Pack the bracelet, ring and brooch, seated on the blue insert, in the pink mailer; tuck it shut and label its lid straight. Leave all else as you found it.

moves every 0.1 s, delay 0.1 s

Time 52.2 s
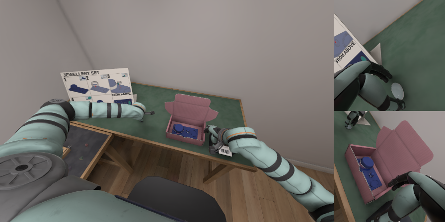C549 R546621309499600500487500599071t513497605i518581605m503581605e606600244 L451650362500600499542499409051t512492605i518429606m503429605e401572309 E516547

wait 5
L501498499
hold
hold
hold
L500500499t500494500i500504500m500506500
L500501499t500488500i500509500m500511500
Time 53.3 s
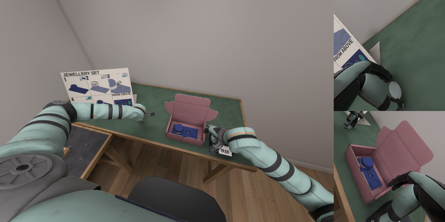C549 R546621309499600500487500599071t513497605i518581605m503581605e606600244 L451651362500600500543499410051t512492605i518429606m503429605e402573309 E516547

Lt500488500i500511500m500512500
Lt500496500i500506500m500505500
Lt501496499i500503499m500501499
Lt501492498i500504499m500502499
Lt501491498i500504499
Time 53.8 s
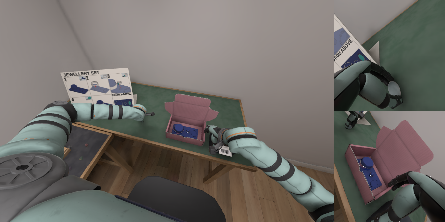C549 R546621309499600500487500599071t513497605i518581605m503581605e606600244 L451652362500600499543499410032t512484605i518439606m503439606e402574309 E516547

Lt500494499i500503499
Lt500493499i500505499m500504499
hold
hold
R521498501 L500493498
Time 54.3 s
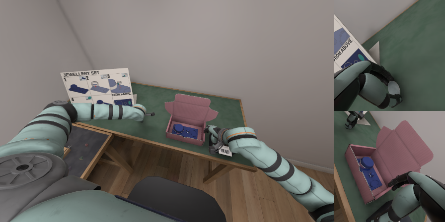C549 R546621309499600500487500599071t513497605i518581605m503581605e606600244 L451652362500600499543499410031t513482604i518439605m503439605e402574309 E516547

R542498504 L501486498
R550498504 L503475498500501500500
R551499504 L507466496500502501500
R550499504 L521468490500505501500e503485507
R546498504501500499500 L534476484500508500500t500491498i499506499
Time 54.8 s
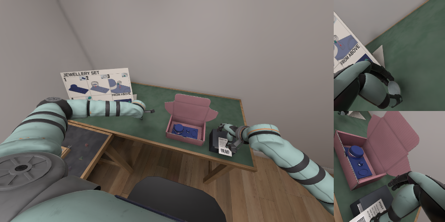C549 R566621311499600500487500599071t513497605i518581605m503581605e617592233 L452642362500600500541500409030t513482604i518439605m503439605e400569309 E516547

R528498503 L543482481500510500500t500490498m501504499
L547485479500511500500t500491498
L547486479500512500500t501493499i500504499m501503499
L547486478500512500500e528502513
L548487479500512500500e532502513
